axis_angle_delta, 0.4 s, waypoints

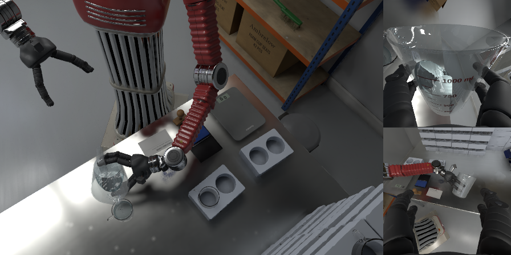R 426 -50 370, 35 66 -66, 86 -51 -5, 126, tips 18 -74 147, 18 74 147, -18 74 147, -18 -74 147. L 598 65 107, 33 -92 -20, -54 -37 75, 111, tips 18 58 147, 18 -68 148, -18 -62 147, -18 57 147. Camera 863 338 1098, -45 -2 -89, -15 99 5

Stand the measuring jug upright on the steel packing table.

right position: 0.0 0.0 0.0; rotation: 0.09 -1.00 -0.03 0.1
left position: 0.3 -5.1 -0.4; rotation: 0.56 -0.82 0.15 27.3; gripper: 9.6; thumb: 0.0 -2.4 0.1; index: -0.1 3.5 0.4; middle: -0.1 4.2 -0.1; ring: -0.1 -3.9 -0.3
